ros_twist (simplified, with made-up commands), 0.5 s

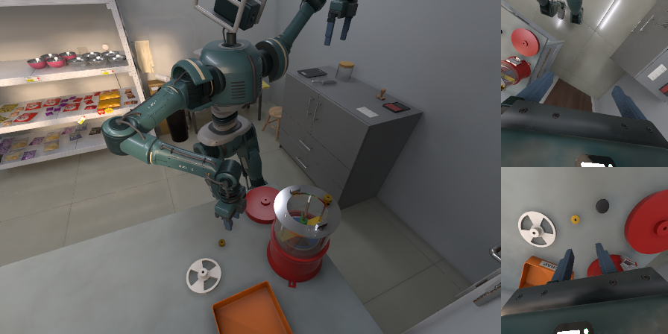R 416 -368 148, 1 0 -100, -32 95 0, 41. L 317 269 567, 0 0 -100, 0 100 0, 110. Base. Camera 763 -653 775, -52 54 -66, 72 70 1

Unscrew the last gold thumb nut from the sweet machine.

right_twist: {linear: {x: 0.085, y: 0.077, z: 0.213}, angular: {x: 0.00, y: 0.01, z: -1.20}}
right_gripper: {position: 0.041}
left_twist: {linear: {x: 0.000, y: 0.000, z: 0.000}, angular: {x: 0.00, y: 0.00, z: 0.00}}
left_gripper: {position: 0.110}
cmd_vel: {linear: {x: 0.000, y: 0.000}, angular: {z: 0.000}}
